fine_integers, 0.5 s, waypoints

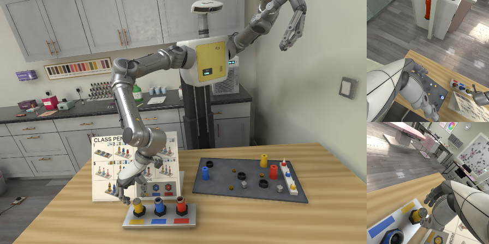R 552 -685 94, -1 0 -100, -16 -99 0, 39, tips 14 22 134, 26 77 136, 7 77 135, -11 45 65. L 693 -203 585, -42 -54 -73, -79 -17 59, 104, tips 9 10 133, 25 -112 135, 6 -113 135, -11 -113 131. Base. Camera 1109 -708 593, -83 38 -40, 46 88 -12
55158,-68517,9423,31303,-2466,-192,3868,1395,2236,13395,2566,7707,13554,701,7740,13539,-1100,4500,6519,69307,-20336,58519,19639,-13599,-606,10370,877,990,13310,2490,-11247,13484,650,-11255,13532,-1137,-11320,13130,0,0,0

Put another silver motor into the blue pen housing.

55630,-66875,11255,31326,-2324,-214,3926,1395,2336,13395,2559,7831,13568,698,7867,13559,-1099,4378,7118,69316,-20362,58523,19637,-13599,-607,10370,877,987,13310,2492,-11247,13484,650,-11253,13532,-1137,-11320,13130,1,-3,-3
